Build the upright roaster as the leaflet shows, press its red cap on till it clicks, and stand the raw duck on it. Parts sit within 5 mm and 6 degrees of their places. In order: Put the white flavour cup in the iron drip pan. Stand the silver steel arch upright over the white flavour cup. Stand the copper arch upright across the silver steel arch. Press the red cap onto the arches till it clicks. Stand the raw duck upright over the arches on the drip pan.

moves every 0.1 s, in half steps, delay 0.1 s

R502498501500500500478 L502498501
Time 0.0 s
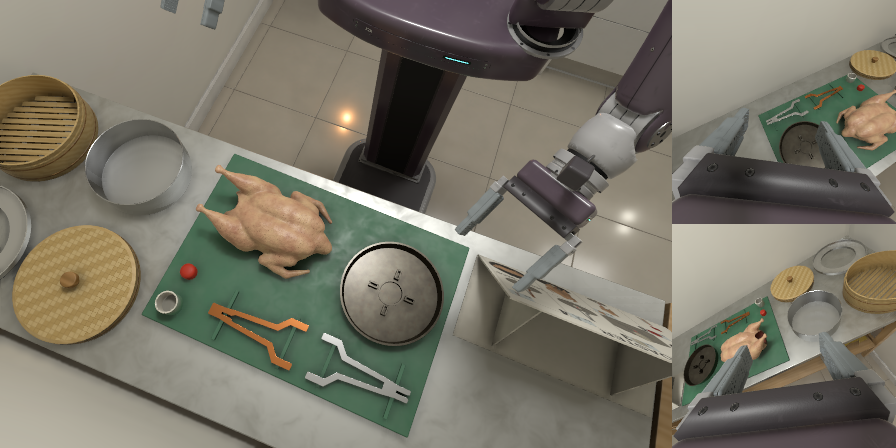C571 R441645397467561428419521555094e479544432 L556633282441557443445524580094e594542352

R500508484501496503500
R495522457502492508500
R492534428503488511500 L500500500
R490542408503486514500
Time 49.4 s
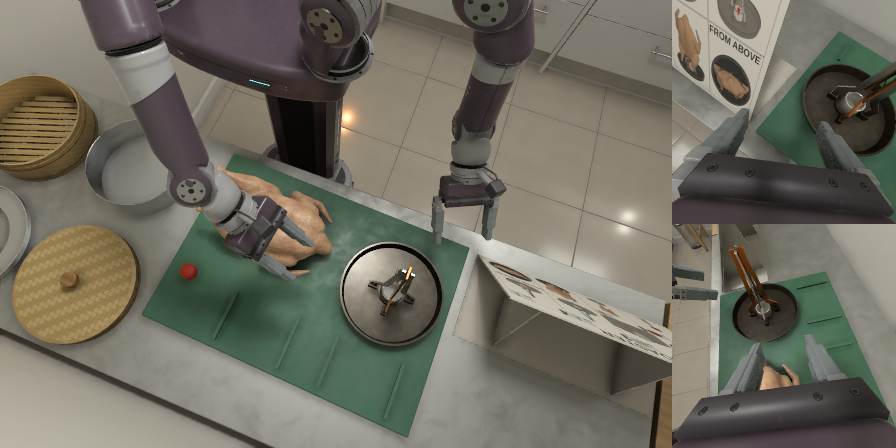C571 R484679295561572466454498411058e436585357 L572700310506571430400500492093e553592359

R375542518502512504500
R375542518502512504500
R375540518503512502500
R374542520503514502500
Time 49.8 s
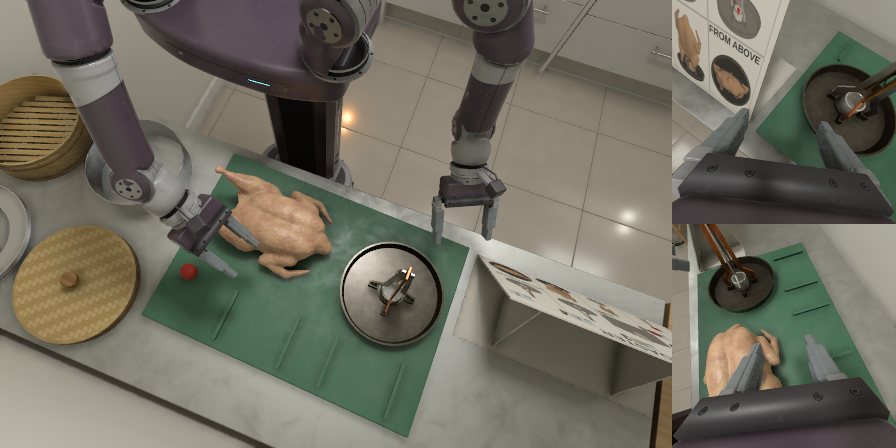C571 R458688298557573463446499416058e423587357 L572700310506571430400500492093e553592359

R374542520503514502500
R377540519502514501500
R383542521502512501500
R405544518
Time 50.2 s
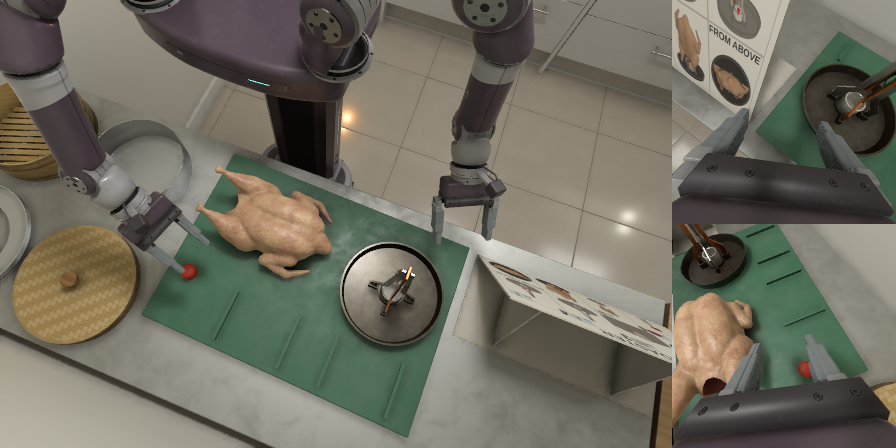C571 R433697302553574459439500421058e407592357 L572700310506571430400500492093e553592359

R432546513
R467548504
R494544499
R504528498
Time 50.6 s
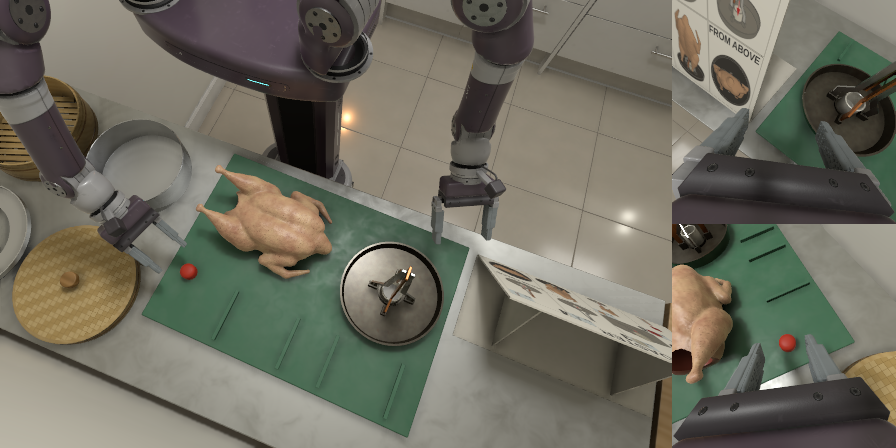C571 R425706303553574459438500421058e401601355 L572700310506571430400500492093e553593359

hold
hold
hold
R504510498
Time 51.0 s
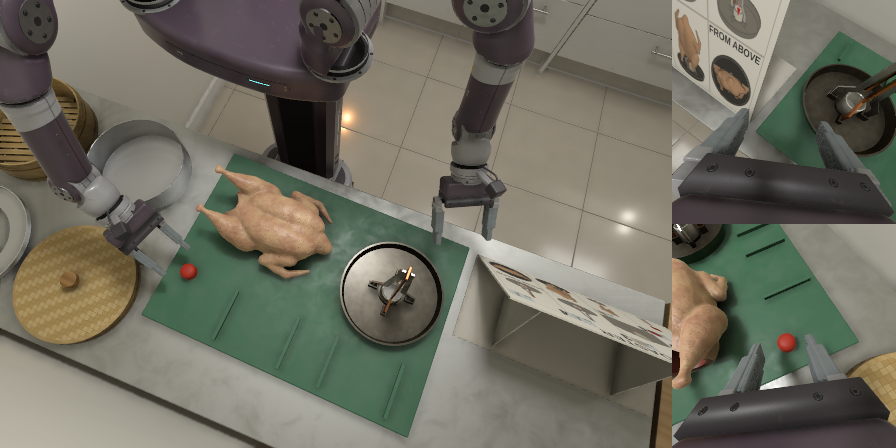C571 R425708303552575459438500422058e402602355 L572700310506571430400500492093e553593359

R510524492
R517536487
R520540486
R517536487498500499500
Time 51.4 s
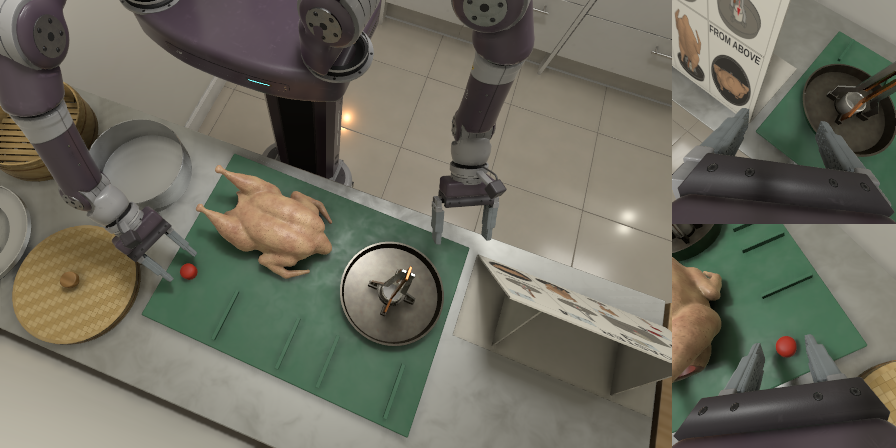C571 R428715300552575459438500421058e404609352 L572700310506571430400500492093e553593359

R512528491
R508520495
R505514499
hold
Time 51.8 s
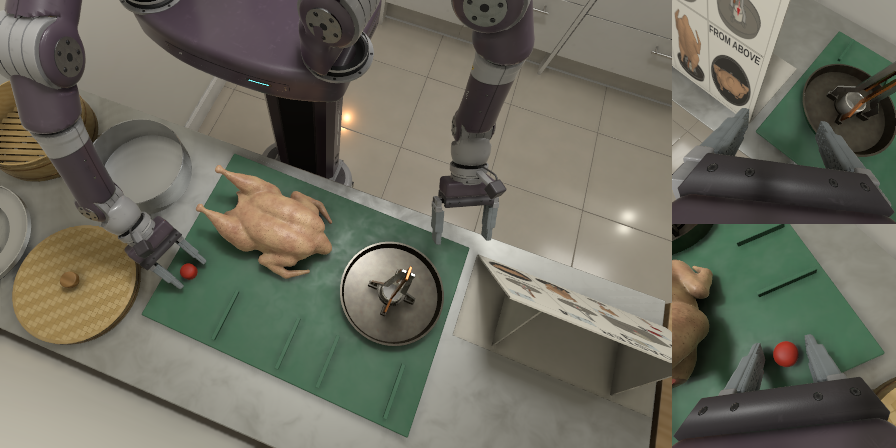C571 R430720298553574459438500421058e405614351 L572700310506571430400500492093e553592359

R502504501
hold
hold
R502502501500500500460
R502500501500500500460
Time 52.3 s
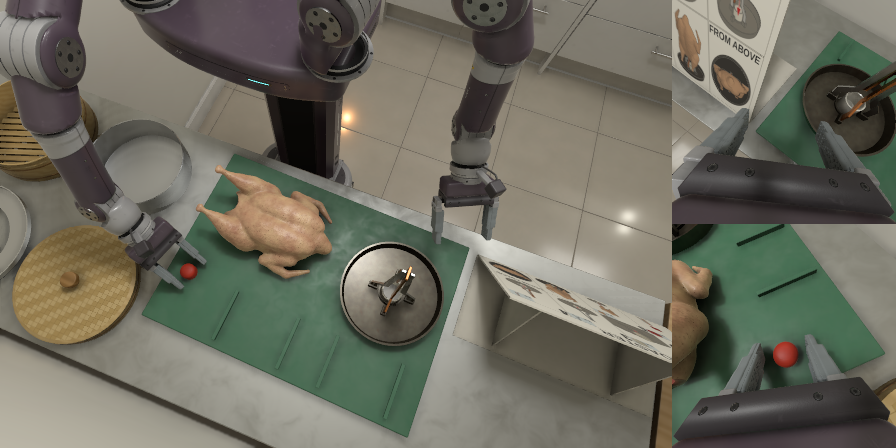C571 R430720298553574459438500421058e405614351 L572700310506571430400500492093e553593359

R500500500499502502460
R499500502499500502490
R499492502500500500490
R499484502500500500490
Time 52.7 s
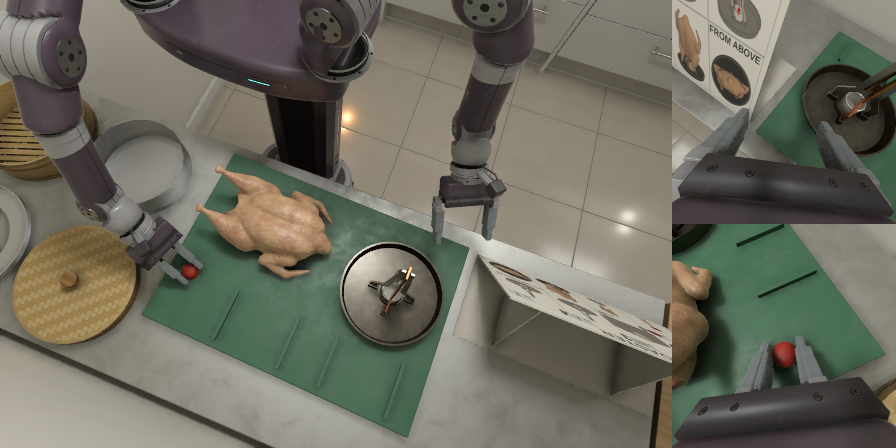C571 R431720298553574459438500421033e405613351 L572700310506571430400500492093e553593359

R499472502
R500468504
R501468503
R499472502
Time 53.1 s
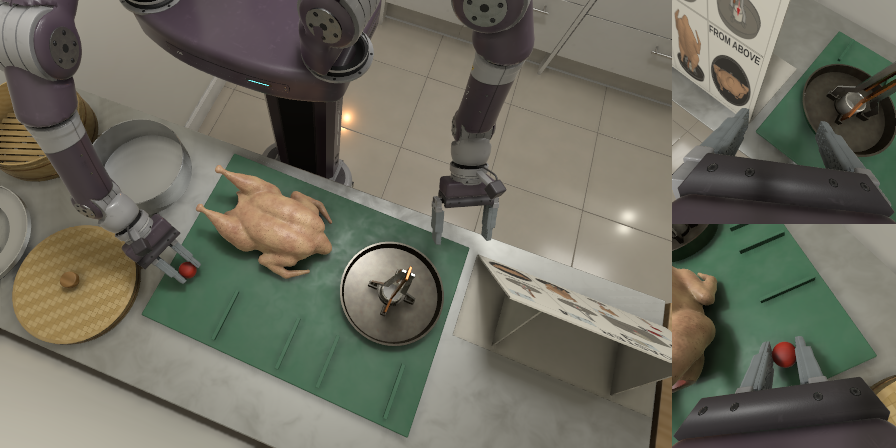C571 R431714298552574458438500422033e406608352 L572700310506571430400500492093e553592359

R499480502
R499488502
R499494502
hold
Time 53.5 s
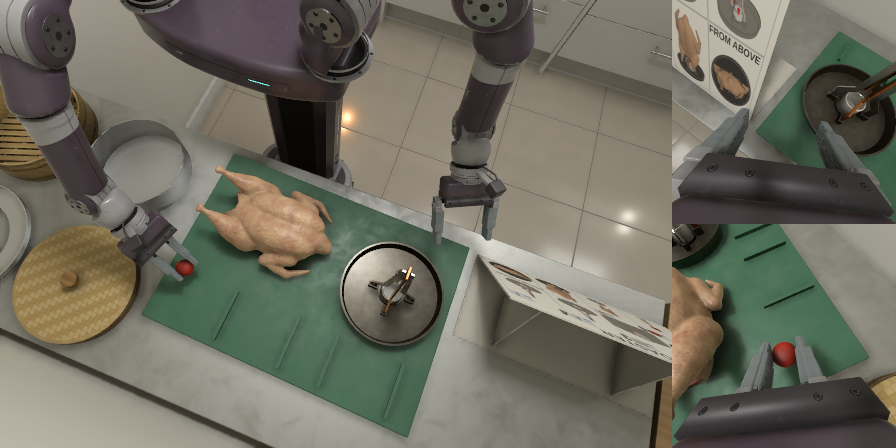C571 R431711298552574459438500421033e406606352 L572700310506571430400500492093e553592359

hold
R512476503501498498500
R531454502501496498500
R561446499504490498500
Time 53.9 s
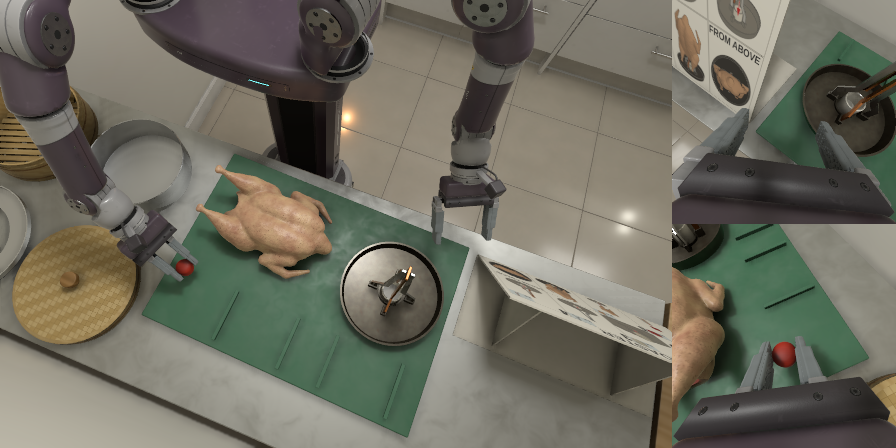C571 R432708298553574459439500421033e408601353 L572700310506571430400500492093e553592359

R590450498507486497500
R607454497505484499500
R611456497505484499500
R613458498504484500500
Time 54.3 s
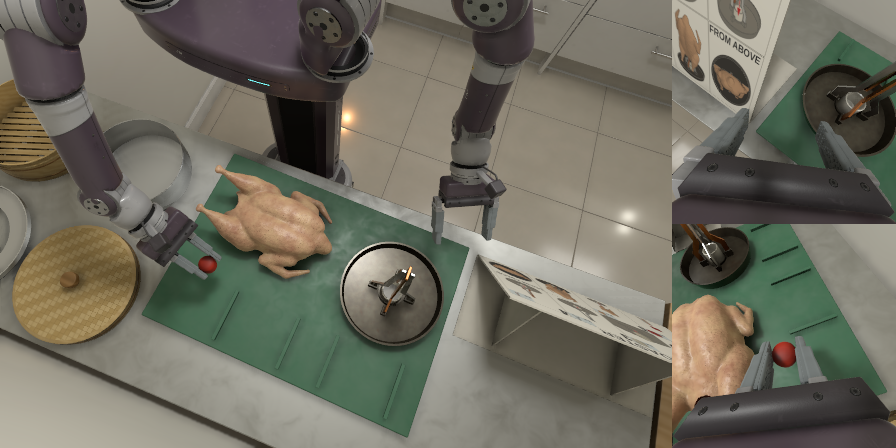C571 R452698297557576467447504416033e420594352 L572700310506571430400500492093e553593359

R613458498504484500500
R613458498502486501500
R614458496502490501500
R613456495499492502500
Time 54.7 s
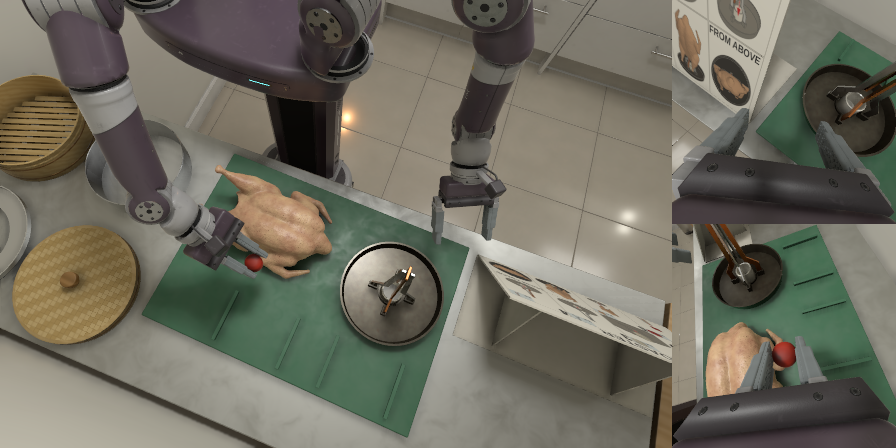C571 R476690296559577476455506411033e435590352 L572700310506571430400500492093e553592359

R611456497499494502500
R611452497497496501500
R610452496496498500500
R606450494494502499500
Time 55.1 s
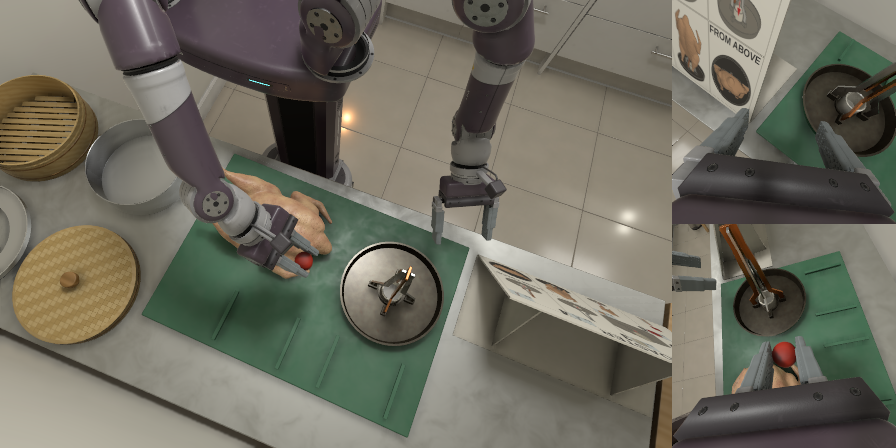C571 R500680294558578477459504409033e448588355 L572700310506571430400500492093e553592359

R601452495493504496500
R589454495493506496500
R575460496493508496500
R556466496494506494500
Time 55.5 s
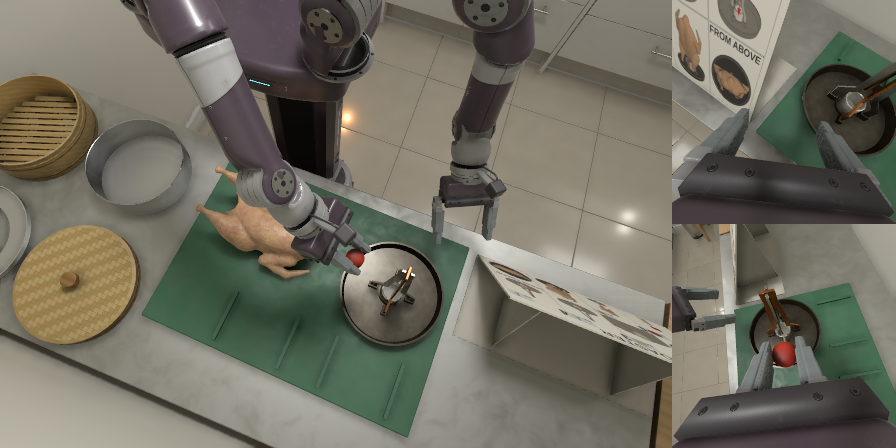C571 R521671293558576472456501410033e457588358 L572700310506571430400500492093e553592359

R540474499496504495500
R521486501498502496500
R504494500
R497498501
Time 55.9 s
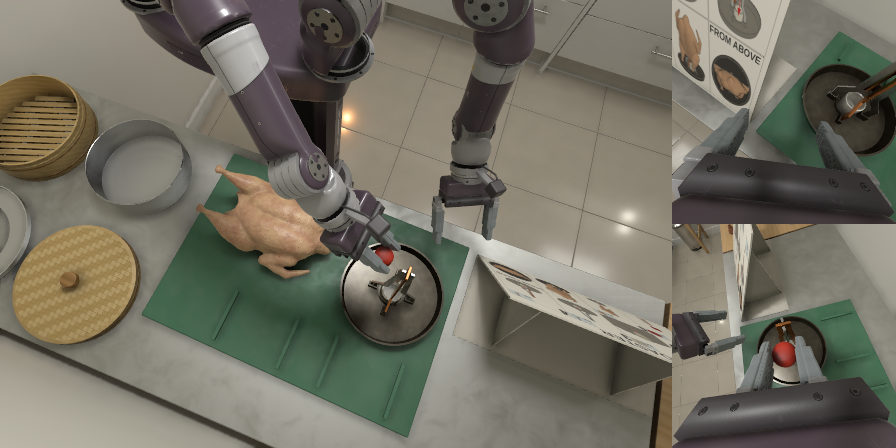C571 R528667292559574469454500411033e460588359 L572700310506571430400500492093e553592359

hold
hold
R518496490
R538494479
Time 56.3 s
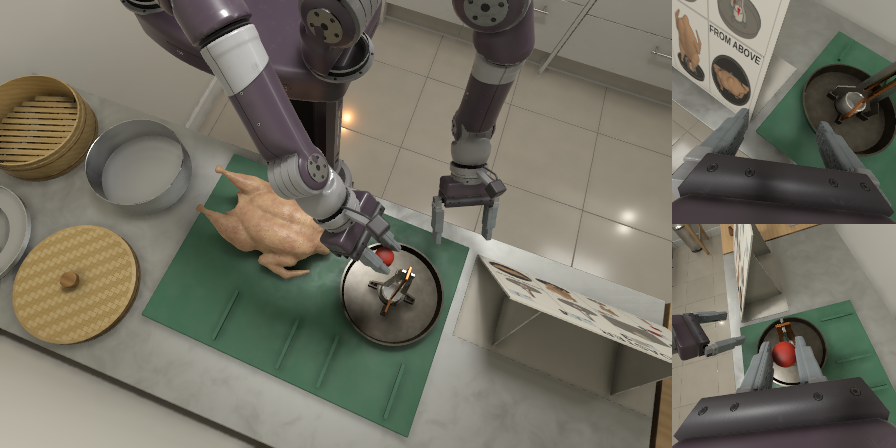C571 R528667292560574469454500411033e461590359 L572700310506571430400500492093e553592359

R549494473
R546494474
R528500484
R509506496
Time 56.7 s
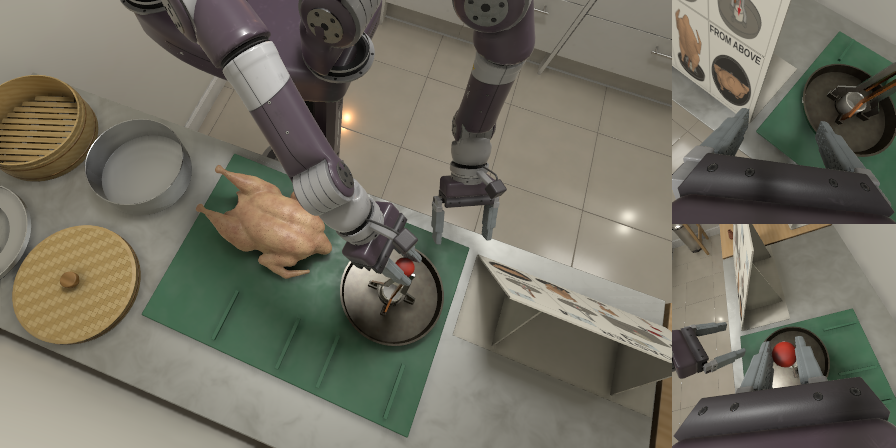C571 R538667286559575469454500411033e465600356 L572700310506571430400500492093e553592359

R499510502
R498510503
R498506503
hold
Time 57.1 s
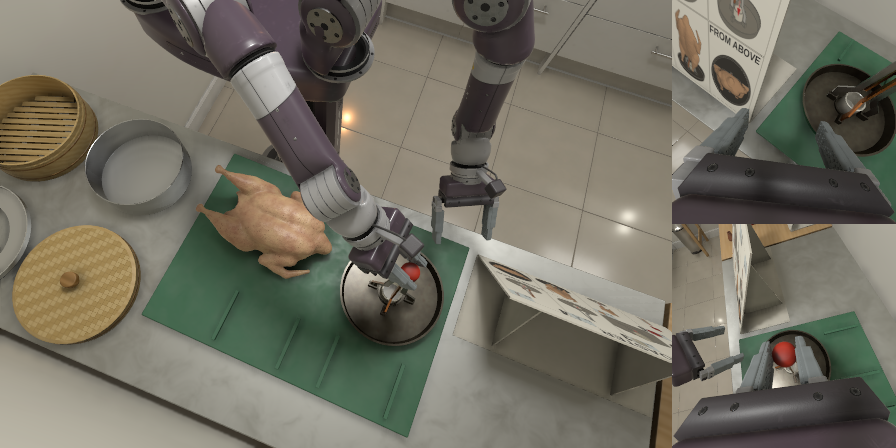C571 R539669286560574469454500411033e465602356 L572700310506571430400500492093e553592359

hold
hold
R496504502
R496508502
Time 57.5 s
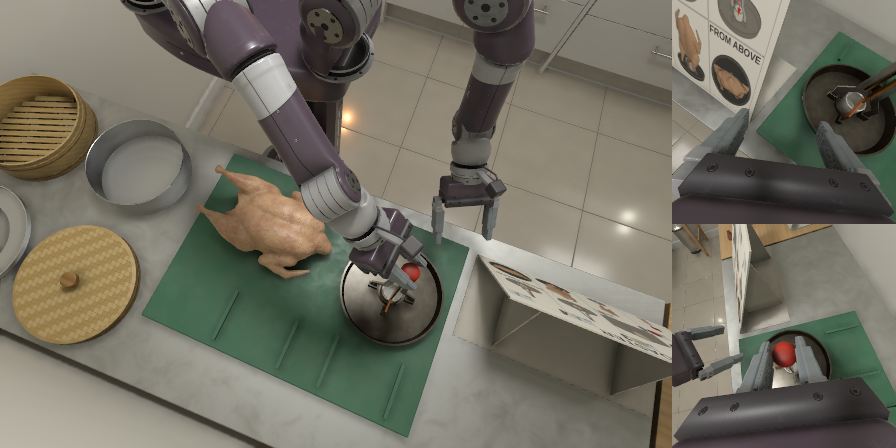C571 R539669286560574469454500411033e465602356 L572700310506571430400500492093e553592359

R498512503
R498510503
R498512503
R496516502
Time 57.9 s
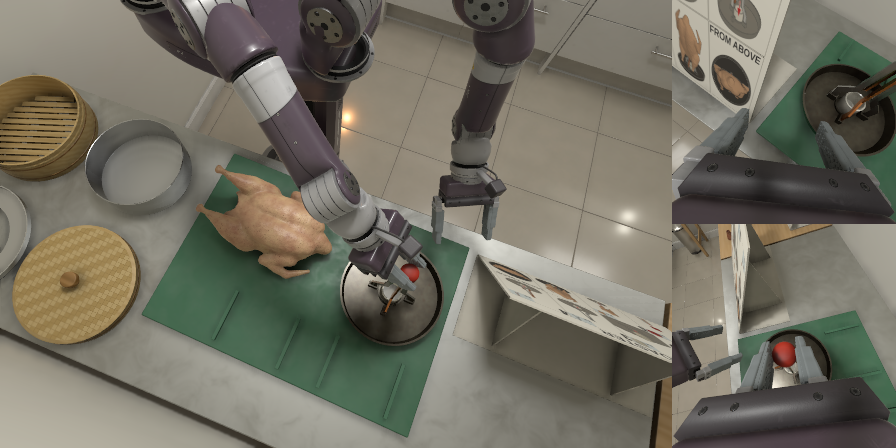C571 R539670286560574468454500411033e465603356 L572700310506571430400500492093e553592359

R496518502
R497518501
hold
hold
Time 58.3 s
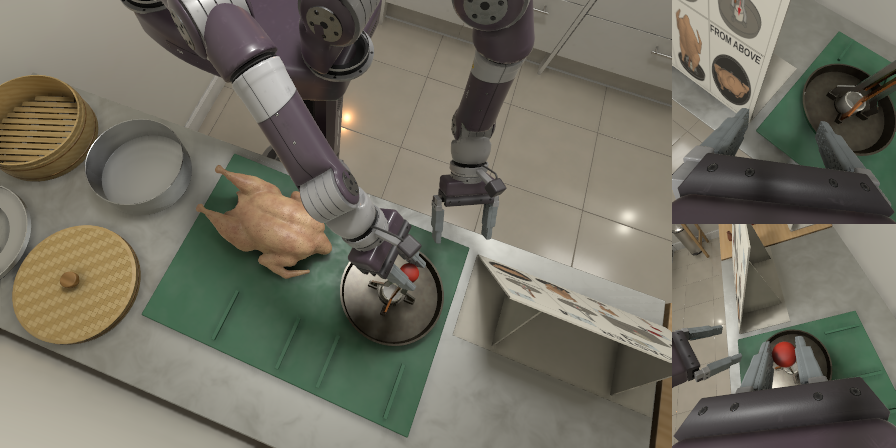C571 R539671286560573468454500411033e466603356 L572700311506571429400500492093e553592359

R496512502
R496504502
R496494502
R496486502
